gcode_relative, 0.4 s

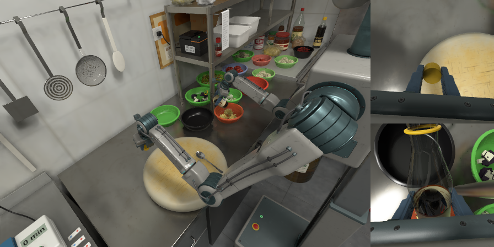R 703 -243 966, 43 19 -88, 69 -71 18, 59. L 695 368 1049, 42 -1 -91, -27 -96 -11, 30. Camera 58 676 1715, 56 -52 -64, -75 -66 -12

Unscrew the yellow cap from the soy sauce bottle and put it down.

T1 G91 G1 X-0.2 Y0.5 Z0.7 A-0.2 B-0.4 C0.0 S49.2
T2 G91 G1 X-22.1 Y67.0 Z-54.9 A0.2 B7.1 C4.1 S0.0
